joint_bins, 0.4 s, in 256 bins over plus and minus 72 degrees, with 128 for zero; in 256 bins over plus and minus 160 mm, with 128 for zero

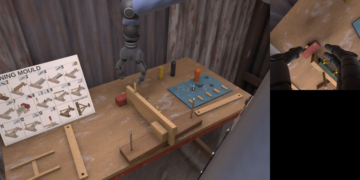R joints 97 35 -118 82 -65 7 -84, 885 -294 952, 4 0 -100, -74 -67 -3, 70, tips 0 -51 177, 15 41 178, -15 41 178. Torso joints 833. Base. Camera 58 247 1593, 67 -45 -59, -58 -82 -3

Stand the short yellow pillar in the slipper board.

125 133 136 124 121 126 177 69 128 141 128 128 123 128 128 122 128 127 128 128 128
